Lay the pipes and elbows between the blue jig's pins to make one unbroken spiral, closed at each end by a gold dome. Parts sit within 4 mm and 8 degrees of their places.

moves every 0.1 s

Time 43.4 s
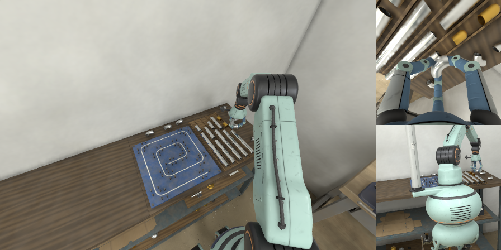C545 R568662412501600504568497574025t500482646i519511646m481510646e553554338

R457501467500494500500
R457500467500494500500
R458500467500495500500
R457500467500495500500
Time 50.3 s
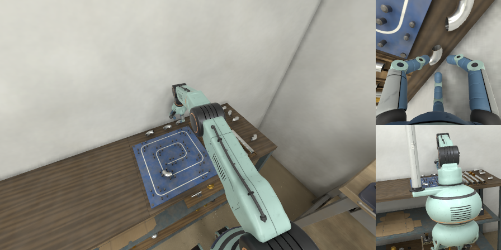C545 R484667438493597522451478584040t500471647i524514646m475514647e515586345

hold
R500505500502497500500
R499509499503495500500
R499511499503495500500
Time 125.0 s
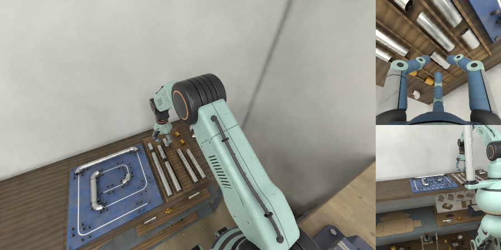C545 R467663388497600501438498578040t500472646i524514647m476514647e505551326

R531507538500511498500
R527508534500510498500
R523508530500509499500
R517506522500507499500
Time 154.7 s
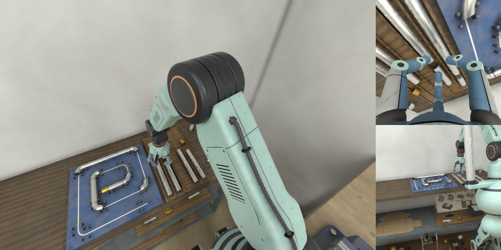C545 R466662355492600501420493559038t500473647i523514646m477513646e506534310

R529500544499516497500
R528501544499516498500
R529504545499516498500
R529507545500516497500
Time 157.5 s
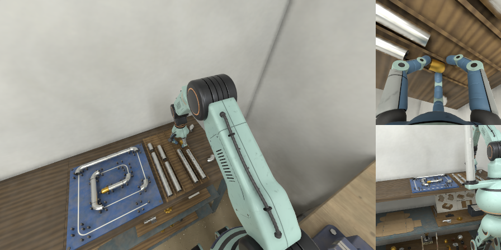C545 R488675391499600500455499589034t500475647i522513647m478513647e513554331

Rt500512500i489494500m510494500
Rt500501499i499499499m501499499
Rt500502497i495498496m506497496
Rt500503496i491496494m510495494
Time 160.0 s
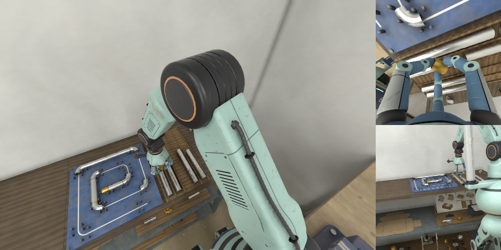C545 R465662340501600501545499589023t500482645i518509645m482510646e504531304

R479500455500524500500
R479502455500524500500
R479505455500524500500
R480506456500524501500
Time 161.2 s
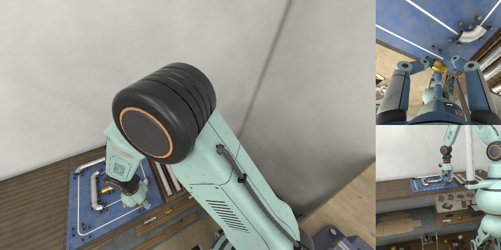C545 R449666305500600501590499544024t500481645i518510646m482510646e492530289

R500501500
R500505500499499501500
R500509501499499502500m507498497
R500511501499500502500
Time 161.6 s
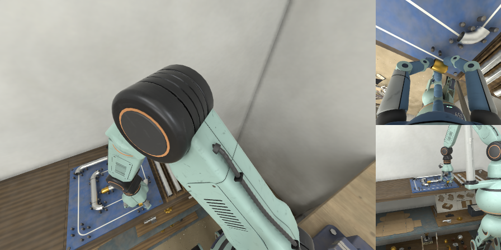C545 R449669305499600500589501545024t500481645i518510646m482510646e491531290

R500512500
R500510499
R500509500
R500507500
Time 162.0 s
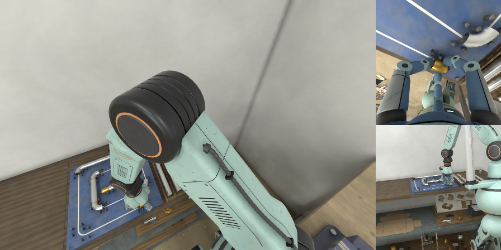C545 R449673305498600499589502545024t500481645i518510646m482510646e489534292

R500504500i496499498m505498498
Rt500501500i498500500m502499500
Rt500499500i501501500m499501500
Rt500496500i503502500m497502500
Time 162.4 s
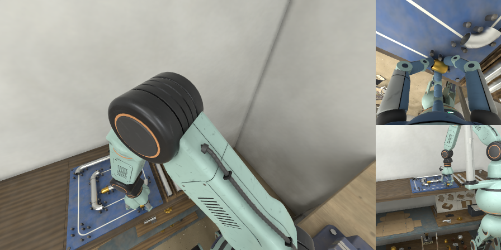C545 R449674305498600499589502545026t500481646i519510646m480510646e488535292

Rt500495500i504502500m496502500
Rm497502500
Rt500496500
Rt500497501i501501500m499501500
Rt500497501i501501500m499501500
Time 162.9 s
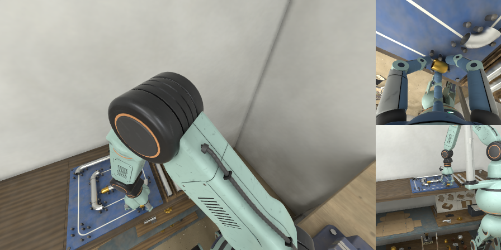C545 R449674305498600499589502545036t500474646i523512646m477513646e488535292

hold
Rm499501500
Rt500499500
hold
R500499500
R500495500
R500490500
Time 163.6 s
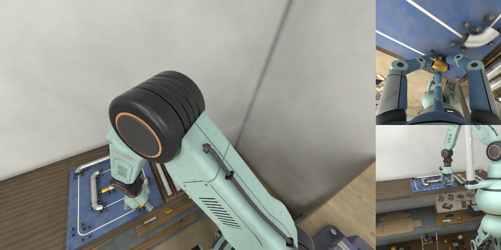C545 R449672305498600499589502545039t500472646i524513646m476513646e489534292

R502484502
R506480505t500498500i502502500m498501500
R513480511
R520483518
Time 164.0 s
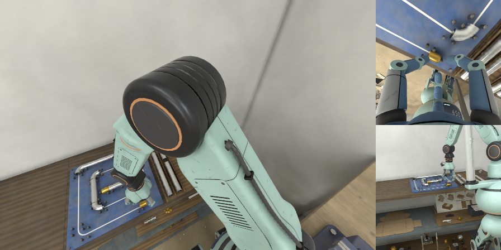C545 R453664309498600499589502545042t500471646i525514646m475514646e495529291

R529491526500499499500
R535497532
R539500535
R541500537
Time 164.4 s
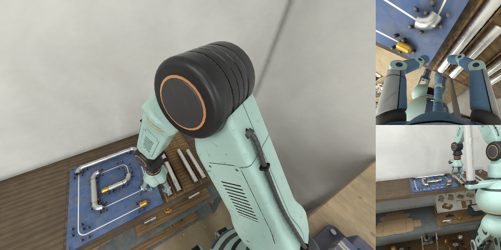C545 R469663323498600499589502546043t500470646i525515646m474514646e504526296

R542500537
R541500537501500499500
R541500538
R542500538
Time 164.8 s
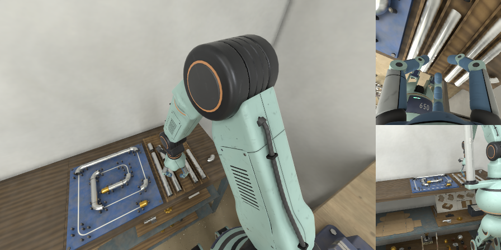C545 R487663339499600499589502546043t500470646i525515646m474515646e513526303

R541503537
R541506536
R537508533501499499500
R532508529
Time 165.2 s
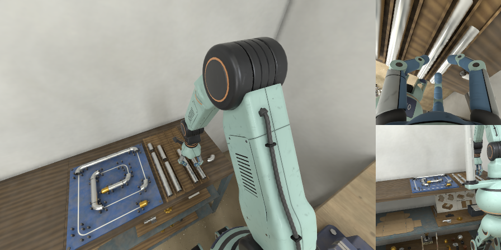C545 R504665354499600500589501546043t500470646i525515646m474515646e520528311

R523507521
R515505513
R508502507
hold
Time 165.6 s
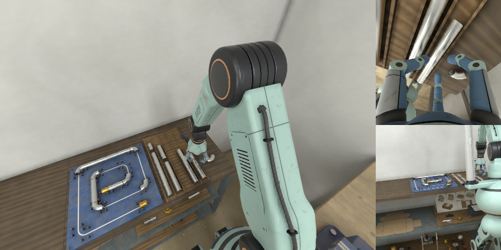C545 R510667359499600500588501547043t500470646i525515646m474515646e523531315

R500501499500500499500
hold
R499500500
R500500500
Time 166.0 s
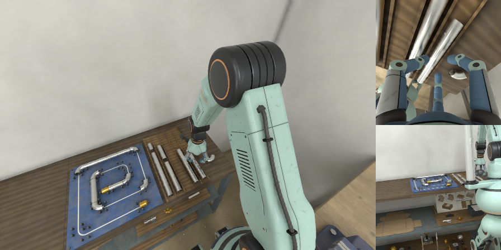C545 R510667359500600500588500547043t500470646i525515646m474515646e523531315

R501505498
R501510496500501500500
R501512496
R501512497
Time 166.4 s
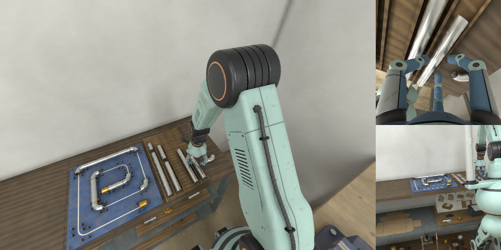C545 R510671358500600500589500546043t500470646i525515646m474515646e522533317

R501511497
R501508499
R501505500
hold
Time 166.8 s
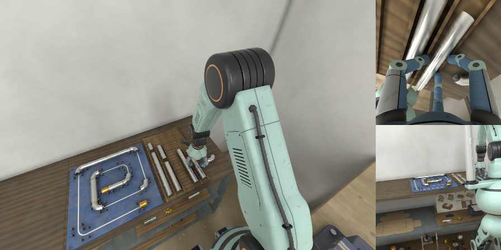C545 R510674357500600500589500546043t500470646i525515646m474515646e522535319

R500501500
Rt500506500i496497500m505498500
Rt500511500i491494500m510495500
Rt500508500i493496500m507496500
Rt500503498i496498498m504497498
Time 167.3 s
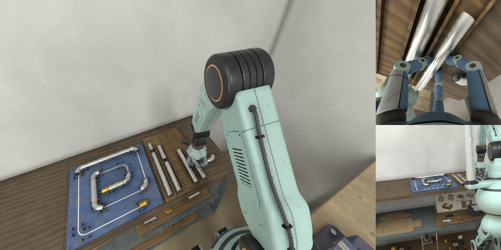C545 R510674357500600500589500546032t500476647i520513647m480513647e522535319

Rt500507496i492494495m508494495
Rt500510495i488492493m512492493
Ri490493494m510493494
Rt500513495i491492495m509492495
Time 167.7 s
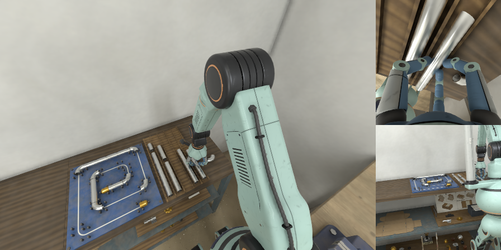C545 R510675357500600500589500546023t500476646i513511643m487511643e522535319

hold
Ri494493497
hold
R500499500
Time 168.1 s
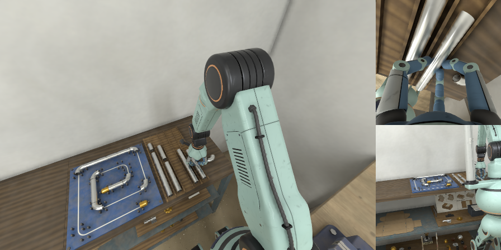C545 R510675357500600500589500546021t500476646i511511643m489511643e522535319

R500494500
R499488500
R497482499
R494478499
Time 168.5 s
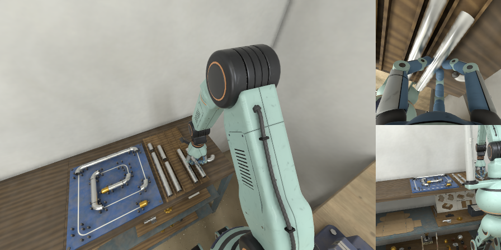C545 R510670357500600500589500546021t500476646i511511643m489511643e522532316

R485476499
R475476500
R465484499501500501500
R458492498
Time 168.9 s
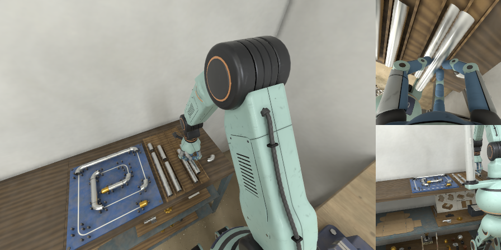C545 R500661357500600501589500546021t500476646i511511643m489511643e520528310

R453497498
R451498498
R450499498501500501500
R450499498
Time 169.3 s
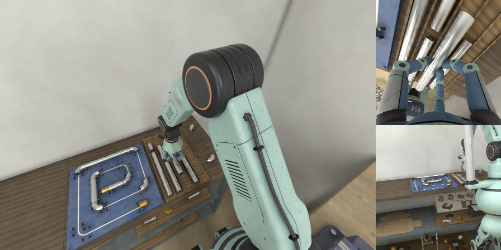C545 R479660356499600502589500546021t500476646i511511643m489511643e511531309

R450499498
R451500498501500501500
R450502498
R452504498
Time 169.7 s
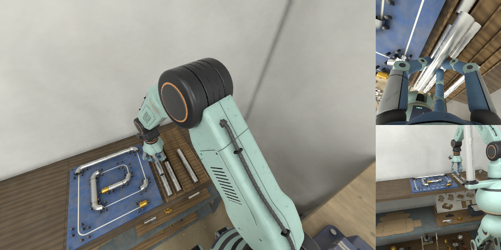C545 R456660355499600503589500546021t500476646i511511643m489511643e500537309

R456507498501500501500
R463508498
R472506499
R482504500
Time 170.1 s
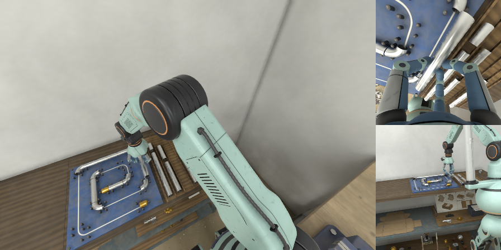C545 R440663354499600504589500546021t500476646i511511643m489511643e491545309

R492502500
hold
hold
hold
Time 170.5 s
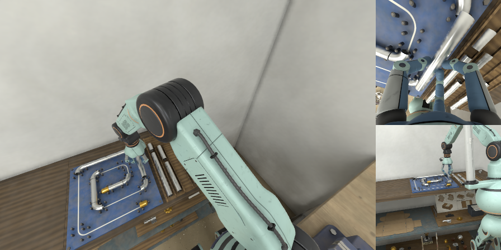C545 R438664354498600504589500546021t500476646i511511643m489511643e490546309

R500502500501500501500
R500505500
R500505499
R500505499
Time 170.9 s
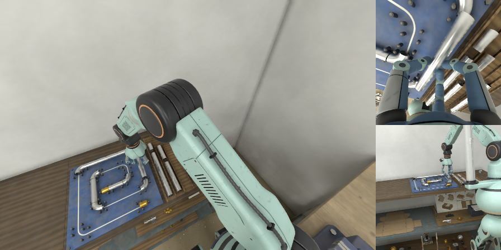C545 R438666354497600504589500546021t500476646i511511643m489511643e490546310

R500504499
R501502498
R501502498
R500504500499500499500
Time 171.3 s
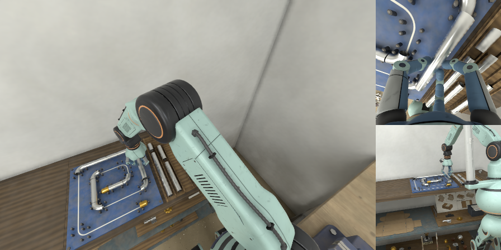C545 R438667354497600504589500546021t500476646i511511643m489511643e489547310

R500508501497500498500
R500511501497500499500
R499510501498500499500
R499508501
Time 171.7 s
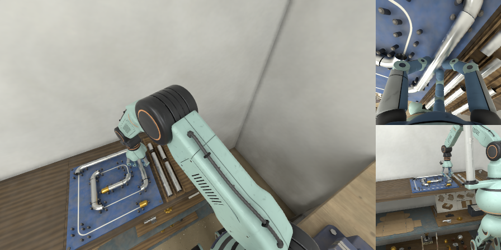C545 R438672354500600501589500546021t500476646i511511643m489511643e487551312

R500505500
R500503500i495493497m506493497
Rt500509497i499496499m501495499
R500500500t500501499i507500502m493500502
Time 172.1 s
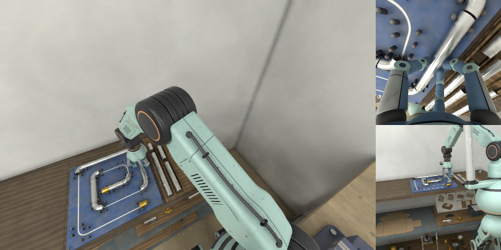C545 R438673354500600501589500546021t500476646i511512643m489511643e487552312

Rt500496500i512503503m488503503
Rt500495500i513504503m487504503
Rt500496501i513503503m487503503
Ri507501502m493501502
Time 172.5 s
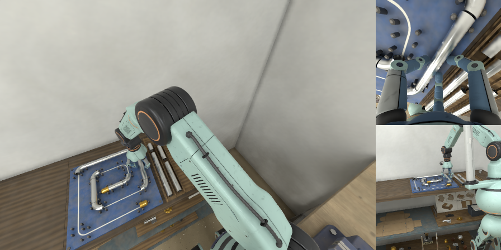C545 R438673354500600501589500546041t500471647i525515647m475515647e487552312

Rt500500501i502499500m498500500
Rt500501500i499499500m501499500
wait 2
R500495500i499500500m501500500
R500489500
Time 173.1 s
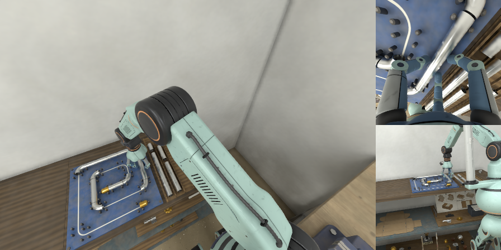C545 R438672354500600501589500546041t500472647i525514647m475514647e487552312

R502483502
R505480505500501500500t500494500i504503500m496503500
R511482511499503500500
R517486518499505500500i504502500m496502500
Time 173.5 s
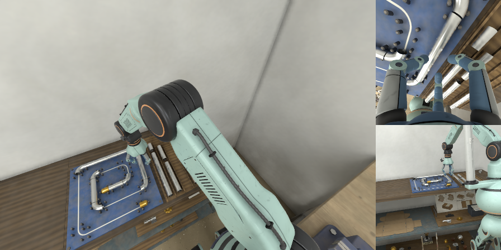C545 R440664357500600500590500544047t500468647i527516647m473516647e491547312

R524493526500507500500
R529497531500509500500
R532500534500510500500
R534500536500510500500
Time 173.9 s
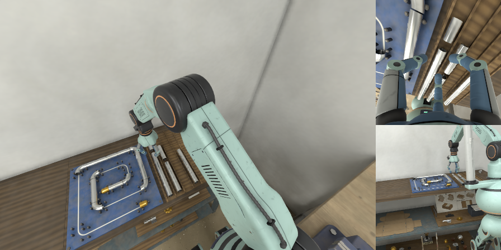C545 R452662369499600500595501532051t500466647i529517647m471517647e497547317

R535500537500510500500
R535500536500510499500
R535501536501510499500
R535501537501510500500
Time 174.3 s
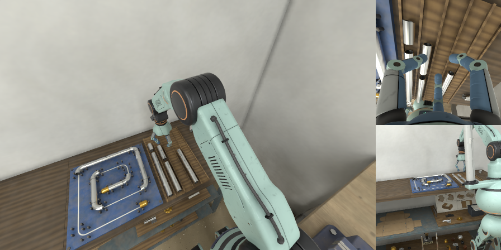C545 R468662385500600500599500517051t500466647i529517647m471517647e504550325

R534500536500510500500
R535500537500510500500
R534501536500510500500
R535503537501510499500
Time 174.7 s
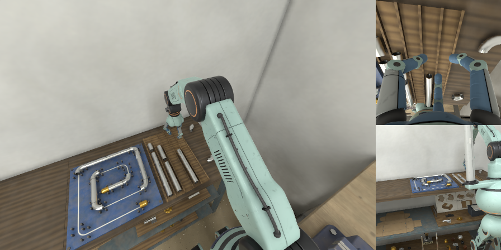C545 R483662401499600500600501502051t500466647i529517647m471517647e512556333

R535506537501510499500
R534508536500510500500
R531509532500509500500
R527510528501508500500
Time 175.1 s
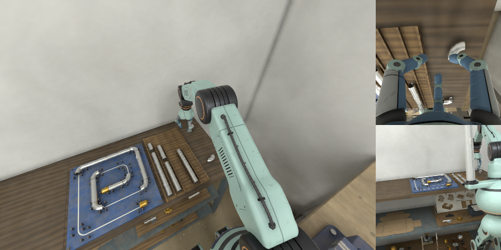C545 R498666417500600500599500487051t500466647i529517647m471517647e519568341

R519508520501505500500
R512505513501503500500
R506502507
R501501502500501500500
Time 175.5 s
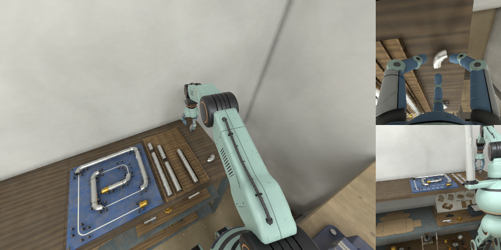C545 R504668423499600500598501481051t500466647i529517647m471517647e522574344

hold
hold
R499505500500501499500
R499510500500502499500
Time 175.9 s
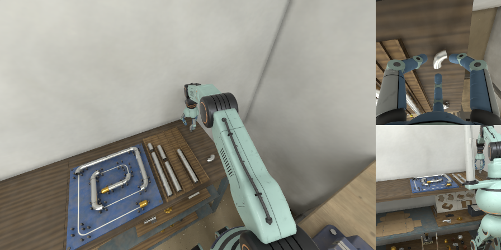C545 R504669423500600500598500480051t500466647i529517647m471517647e522576345

R500513501500502500500
R500514501
R500512500
R500509500
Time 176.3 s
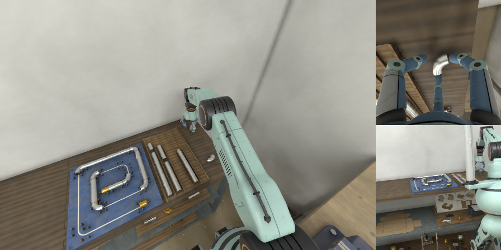C545 R504675424500600500598500478051t500466647i529517647m471517647e522579345

R500505500
R500503500
hold
Rt500513500i489494500m511494500
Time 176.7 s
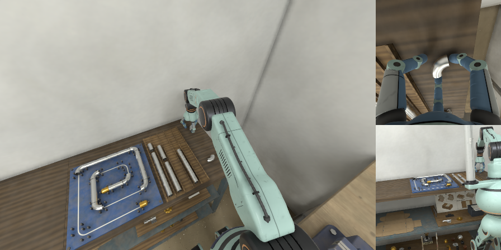C545 R504676424500600500598500478051t500466647i529517647m471517647e522580346

hold
Rt500513500i489494500m511493500
Rt500507499m506496499
Rt500504498i494497497m506497497
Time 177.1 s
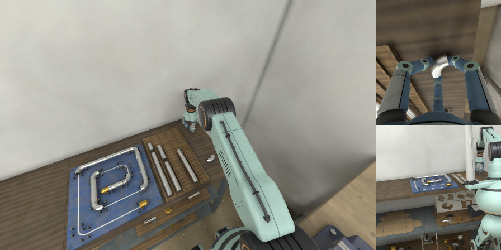C545 R504676424500600500598500479027t500480647i520511648m480511648e522580346

Rt500505497i490495495m510495495
Rt500507497i488493494m512494494
Ri488494494
hold
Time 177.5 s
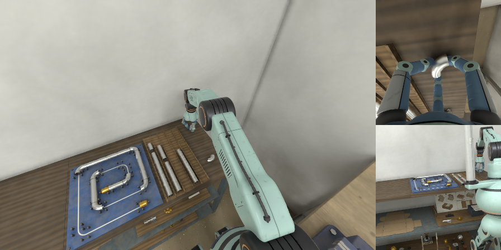C545 R504676424500600500598500479025t500482646i519510647m481510647e522580346

hold
R500495500
R499489499
R498482498
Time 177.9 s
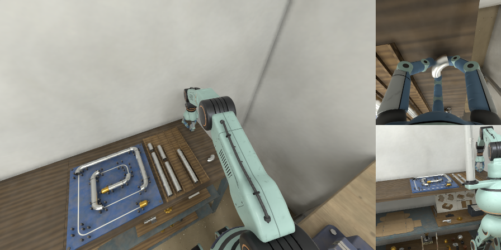C545 R504674423500600500598500478025t500482646i519511647m481510647e522579345

R496478495500498500500
R491476487500496500500
R484475479500494500500
R477481470500492500500
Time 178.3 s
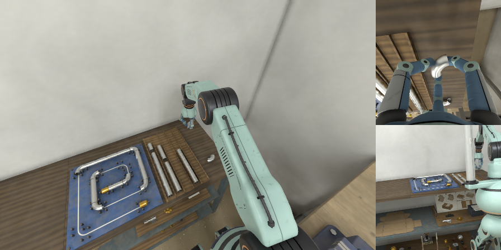C545 R499664418500600501599500484025t500482646i519511647m481510647e520567341

R473490464501490500500
R469496460501488500500
R468499458500487499500
R468500458500487499500
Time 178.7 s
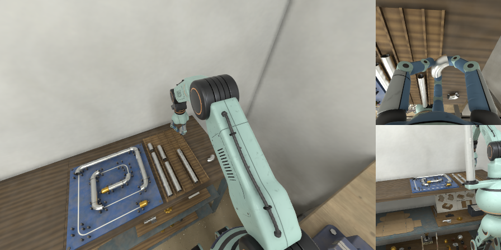C545 R487661401500600502600500501025t500482646i519511647m481510647e513553331

R468500458500488500500
R468500458500488500500
R468499459500488500500
R468499459499488500500
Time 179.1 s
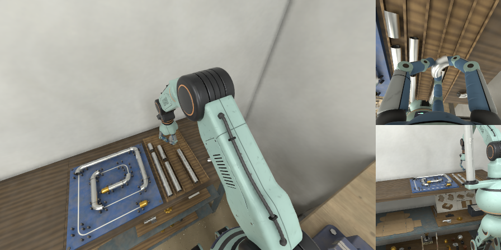C545 R472661383500600503598499520025t500482646i519511647m481510647e507545322

R468500457499487500500
R468500458500488500500
R468500457500488500500
R467500457500487499500
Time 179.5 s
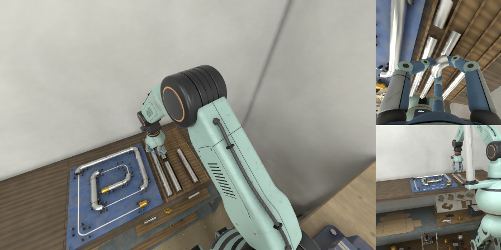C545 R458661364500600503593499538025t500482646i519511647m481510647e500541313

R468500458500488499500
R467500458500488500500
R468500458500488500500
R468500457500487500500
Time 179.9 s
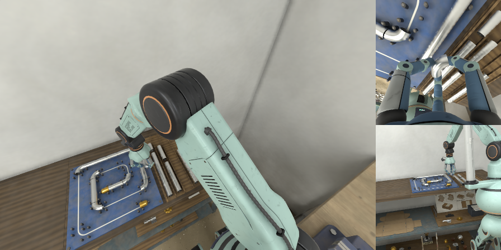C545 R444662345501600504584497555025t500482646i519511647m481510647e493539305

R469500458500487500500
R468500459500488500500
R468500459500488499500
R468500458500488499500
